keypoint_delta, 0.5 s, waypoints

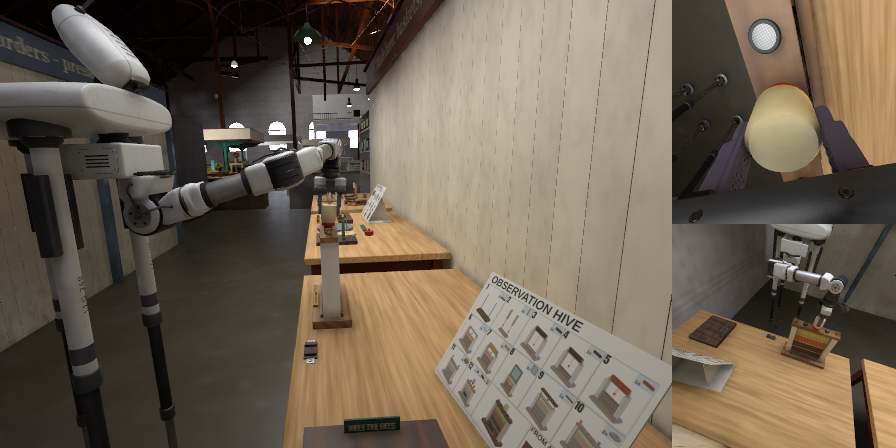R -31 189 1230, -8 100 0, 100 8 4, 54. Base. Camera 560, -1 19 98, 100 3 0

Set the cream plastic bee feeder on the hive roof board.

R486505500534507502499496501
